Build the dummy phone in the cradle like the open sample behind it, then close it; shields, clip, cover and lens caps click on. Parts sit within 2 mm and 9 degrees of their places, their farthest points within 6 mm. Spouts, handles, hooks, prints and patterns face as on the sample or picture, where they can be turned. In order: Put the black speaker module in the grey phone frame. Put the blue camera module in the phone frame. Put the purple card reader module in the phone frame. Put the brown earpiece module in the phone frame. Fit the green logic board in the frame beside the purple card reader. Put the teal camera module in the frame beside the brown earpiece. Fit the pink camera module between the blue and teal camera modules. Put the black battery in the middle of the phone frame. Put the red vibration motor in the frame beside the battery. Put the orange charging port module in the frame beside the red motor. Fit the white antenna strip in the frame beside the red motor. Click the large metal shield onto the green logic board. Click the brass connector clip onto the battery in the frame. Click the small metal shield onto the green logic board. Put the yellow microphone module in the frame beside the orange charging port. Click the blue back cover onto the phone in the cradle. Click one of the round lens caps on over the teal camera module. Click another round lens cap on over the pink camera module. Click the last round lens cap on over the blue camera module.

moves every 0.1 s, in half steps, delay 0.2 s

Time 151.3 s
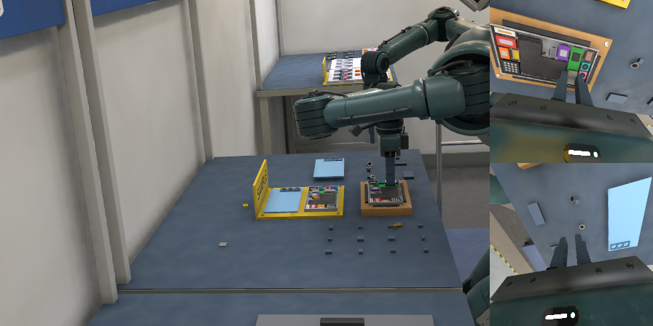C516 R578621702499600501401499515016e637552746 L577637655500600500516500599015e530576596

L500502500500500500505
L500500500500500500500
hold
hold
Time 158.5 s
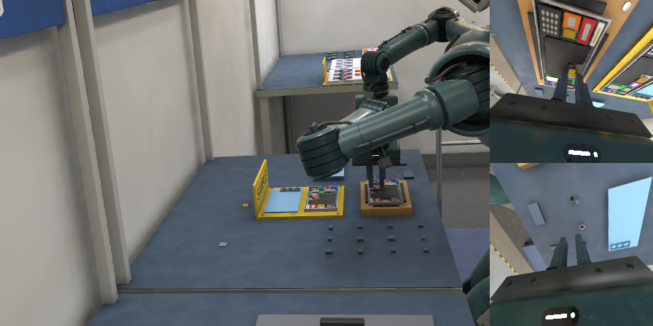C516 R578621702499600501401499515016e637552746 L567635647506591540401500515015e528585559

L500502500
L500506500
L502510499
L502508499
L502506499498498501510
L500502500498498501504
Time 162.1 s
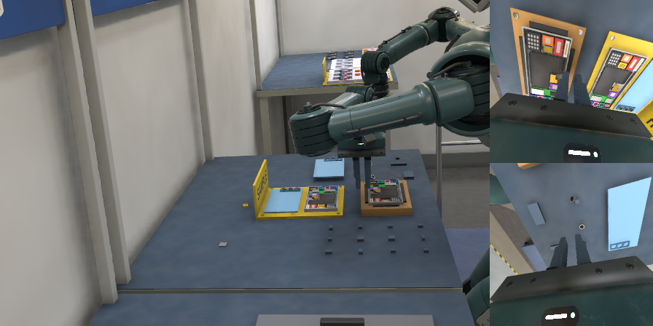C516 R578621702499600501401499515016e637552746 L553633638501600503401501516020e526577565

L403500448504500500500
L401500449504500500500
L404502450506502499500
L404502450505502502500
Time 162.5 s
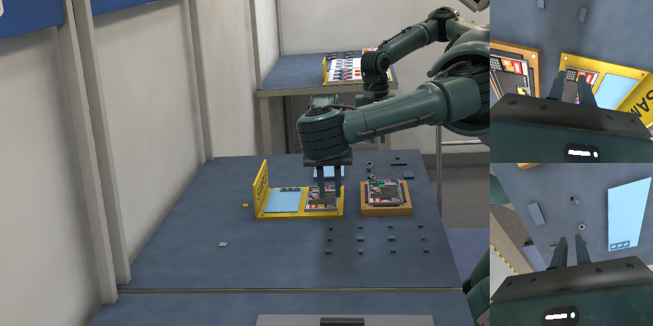C516 R578621702499600501401499515016e637552746 L534633627502600506401501516025e528574550

L403500448504502500500
L401500449504502500500
L403502448506502499500
L404500450506502499500
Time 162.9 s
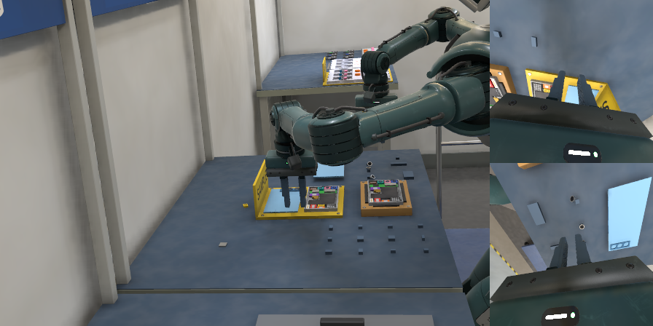C516 R578621702499600501401499515016e637552746 L510634614503599511402501518025e533573537

L401500449504502500500
L402502451505502502500
L407508451505502502500
L413514454504502500500e489502522
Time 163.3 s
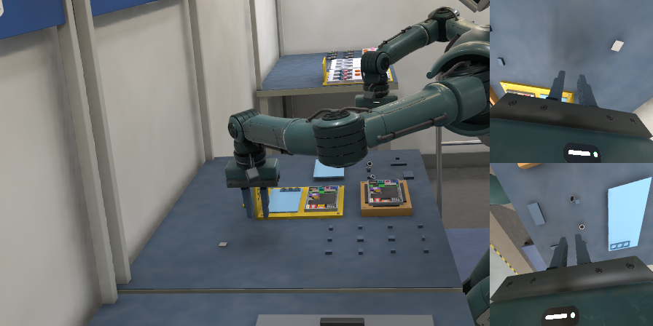C516 R578621702499600501401499515016e637552746 L489634603504599516402501519025e534573536

L437522468504502500500e489502522
L463526482504500500500
L484524491
L494518497
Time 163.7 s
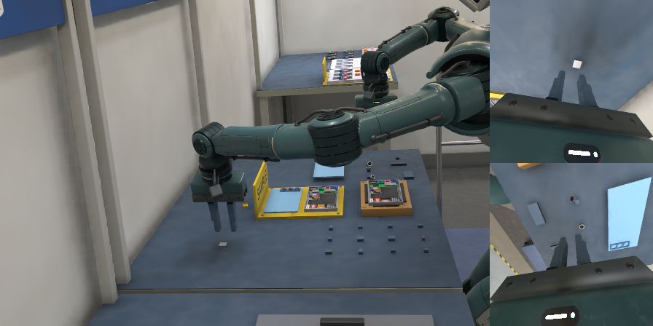C516 R578621702499600501401499515016e637552746 L475638595506598519402502520025e532574540

hold
hold
L501500502
hold
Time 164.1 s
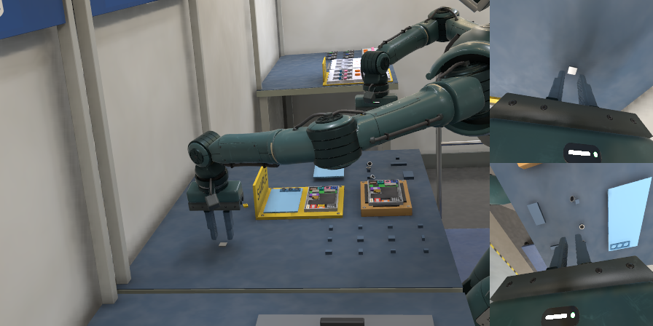C516 R578621702499600501401499515016e637552746 L474640595505598520402501520025e532575540

hold
L500512500
L500522500
L500518500
L500508500
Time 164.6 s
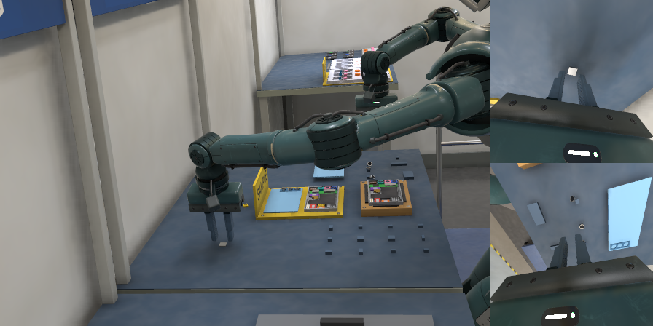C516 R578621702499600501401499515016e637552746 L474642595505598519402501520025e532575540

hold
L500502500
L500500500500500500487
L500500500
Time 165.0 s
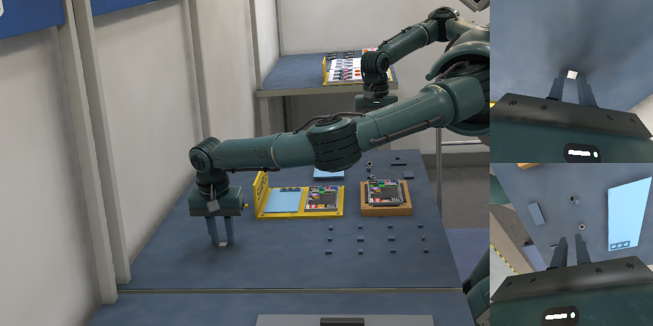C516 R578621702499600501401499515016e637552746 L474644595505598519402501520025e532576541

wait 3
L500500500500500500495
hold
hold
L504486503
L511472508500502500500
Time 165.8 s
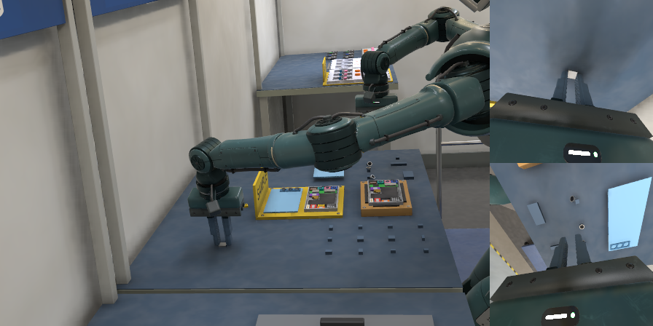C516 R578621702499600501401499515016e637552746 L474644595505598519402501520015e532576541

L532466521501514502500
L556472536500530500500
L579480548500538500500
L593486558500540500500
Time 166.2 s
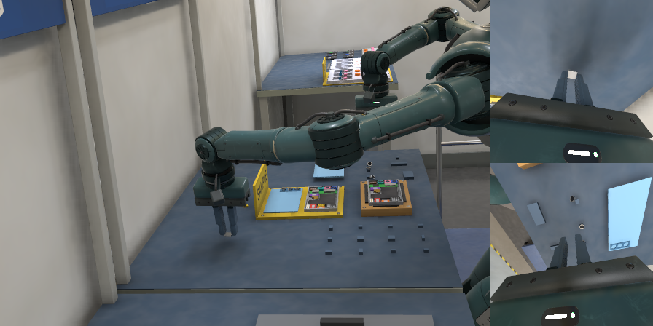C516 R578621702499600501401499515016e637552746 L481638599507598519405500531015e533574538

L600490562500542500500
L600490562501542497500
L598492563501542497500
L598492563500542500500
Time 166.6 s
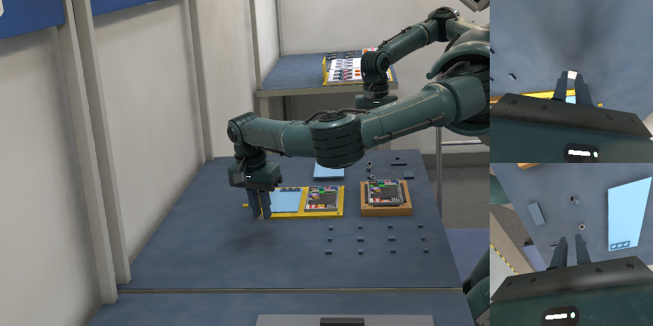C516 R578621702499600501401499515016e637552746 L499635611511598516417500556015e533574538

L599492560500540500500e485500535
L596492559499540498500e483498544
L596494559499542498500e481500553
L597492561502542499500
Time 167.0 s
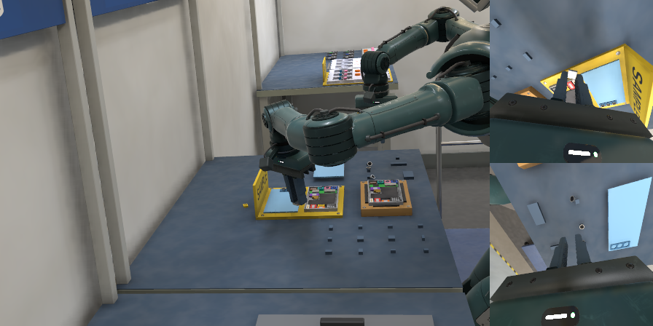C516 R578621702499600501401499515016e637552746 L523633626517598511441501581015e530575546

L597492561502540499500
L596492559500540500500
L596494559500542500500
L594494560500542500500
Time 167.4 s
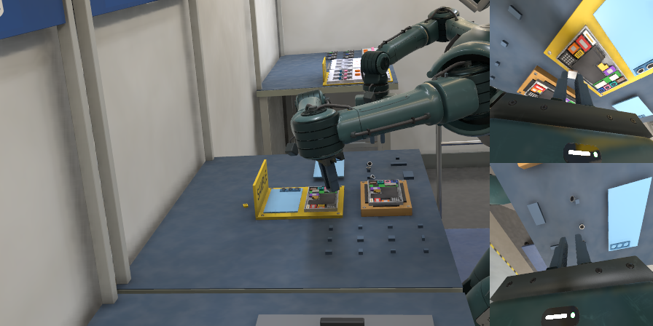C516 R578621702499600501401499515016e637552746 L545631640519598506469500595015e526576561

L591498558500540500500
L582504553500540500500
L560516538499536498500
L535524522501530497500
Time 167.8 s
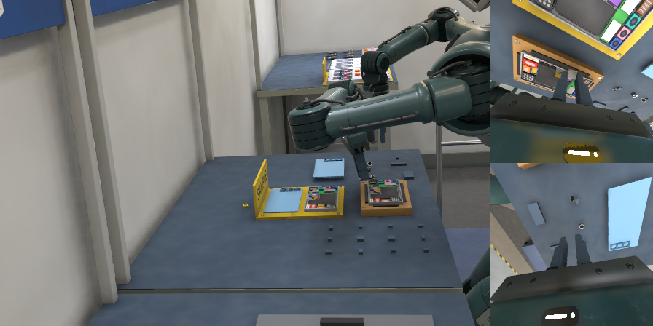C516 R578621702499600501401499515016e637552746 L563631651520598500497500600015e526577577

L516524509502518499500
L504516503
L500508500
hold
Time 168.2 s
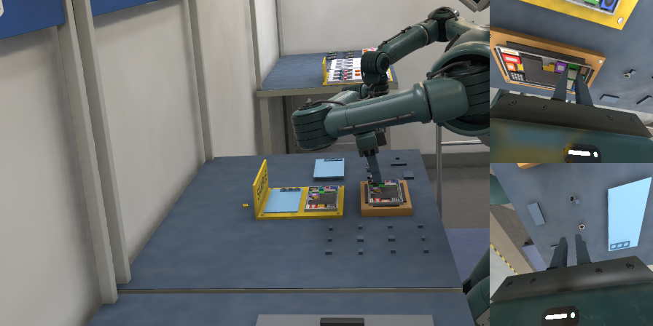C516 R578621702499600501401499515016e637552746 L570635656520598496515500599015e528580588

hold
hold
L500504500
L500506500
L502506499
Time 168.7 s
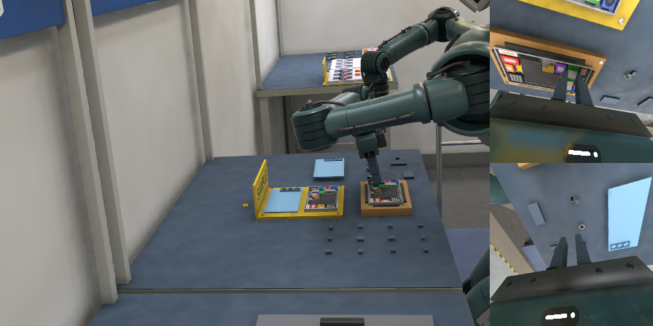C516 R578621702499600501401499515016e637552746 L570636656520598497515500599015e528580588

L502504499500500500510
L500502500500500500505
hold
hold
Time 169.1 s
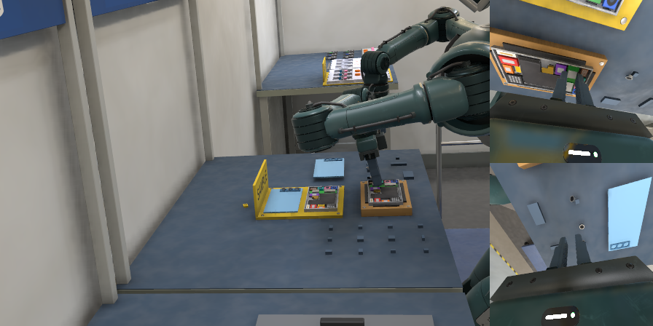C516 R578621702499600501401499515016e637552746 L570637656520598497515500599021e528581588

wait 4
L500488500
L500480500499500503480
L497486499501500511500
L496500500503500521500
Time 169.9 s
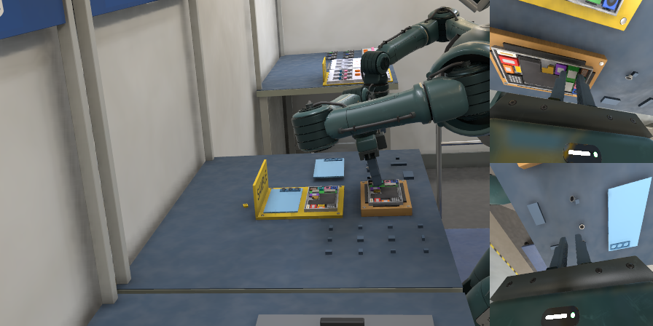C516 R578621702499600501401499515016e637552746 L570636656520598497515500599020e528580588

L494506501504500528500
L494508501504500525500
L496510500503500514500
L500514500
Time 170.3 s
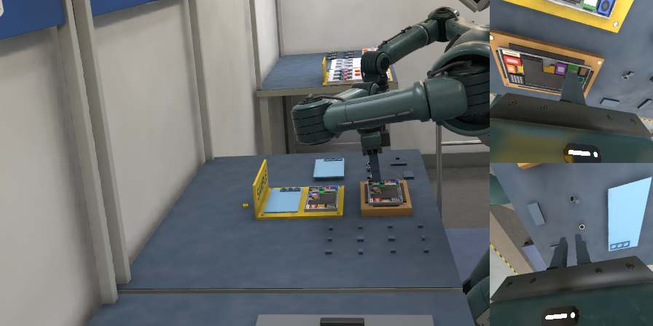C516 R578621702499600501401499515016e637552746 L569635656504600499515501599000e528576592

L502524499
L500530500
L500528500
hold
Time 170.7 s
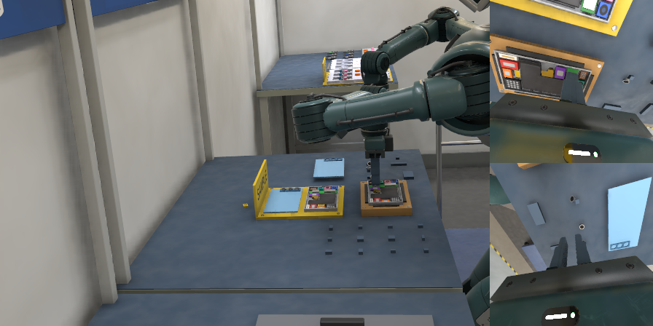C516 R578621702499600501401499515016e637552746 L568638656500600500515500599000e528577592

L500528500497500499500
hold
L500524500
L500504500
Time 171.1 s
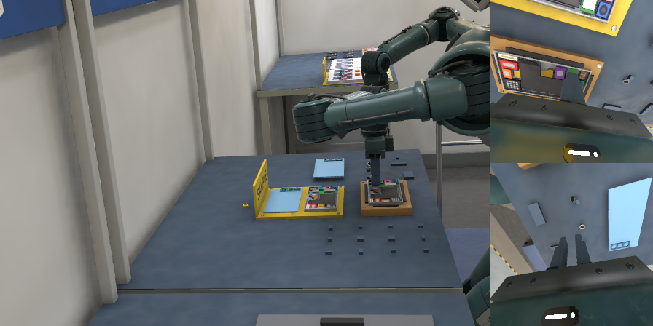C516 R578621701499600502401499515016e637552746 L568638656499600500515501599000e528577592

L500482500
L500470500
L502472499
L500486500
